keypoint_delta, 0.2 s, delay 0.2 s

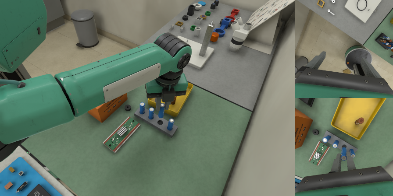R 60 465 344, -1 100 0, 99 1 13, 17. L -30 277 921, 0 100 0, -19 0 -98, 110. Camera 582, 2 78 63, 100 -3 0

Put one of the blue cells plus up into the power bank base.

R474459555508499501492499499 L500500500
